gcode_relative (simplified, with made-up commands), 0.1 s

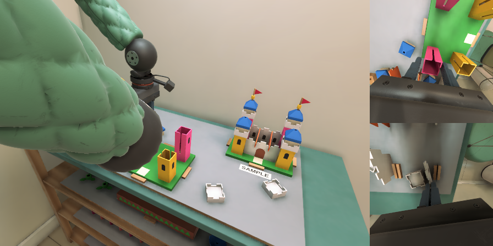R 617 259 75, 0 0 -100, -96 -28 0, 2. L 695 -41 121, 0 1 -100, -100 -1 0, 50. Base. Camera 259 -397 441, 78 37 -51, 46 -89 5

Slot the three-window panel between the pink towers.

T1 G91 G1 X-6.3 Y-9.5 Z17.7 A0.0 B0.1 C-0.3 S0.0
T2 G91 G1 X1.1 Y1.9 Z11.4 A-0.1 B0.2 C0.0 S49.9
